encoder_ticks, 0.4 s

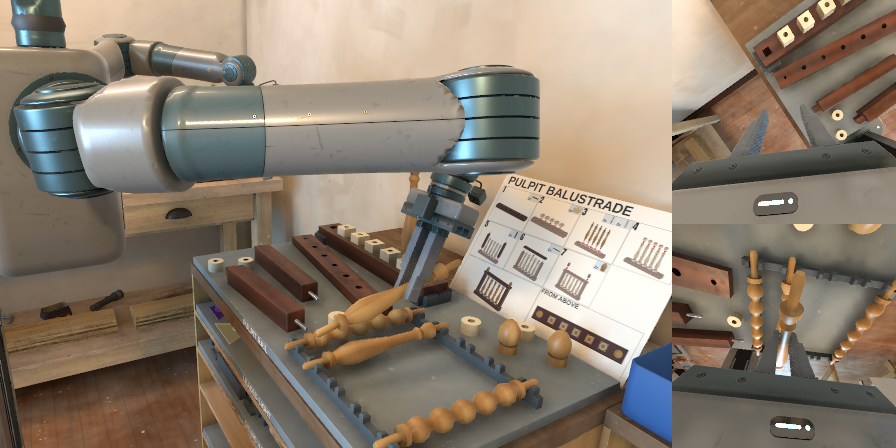R joints 98 40 -107 95 -67 92 52, 537 -245 134, -40 -1 -92, 0 -100 1, 18. L joints 123 68 -120 122 -87 71 27, 539 359 218, 24 -11 -97, -42 -91 0, 60. Torso joints 752. Base. Camera 32 -869 497, 48 82 -30, 87 -50 3
3158,2501,831,3134,1287,3096,2644,18,3447,2822,684,3441,1063,2855,2357,60,752,0,0,2048

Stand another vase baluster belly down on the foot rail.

3222,2437,867,3267,1156,2985,2850,7,3447,2823,684,3441,1062,2855,2357,60,752,0,0,2048
